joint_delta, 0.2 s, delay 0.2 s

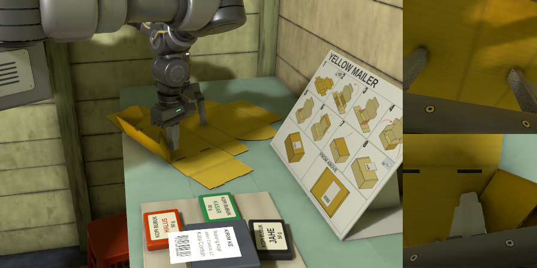R joints 85 4 -117 92 -63 -6 76, 465 -51 32, 1 0 -100, -98 -21 -1, 0. L joints 75 8 -99 60 -61 2 51, 586 51 17, 0 -26 -97, 100 -1 0, 110. Torso joints 761. Base. Camera -113 -911 571, 55 71 -44, 78 -62 -1

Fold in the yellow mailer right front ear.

R515473469509531514351500 L487491489475514504481501 T499
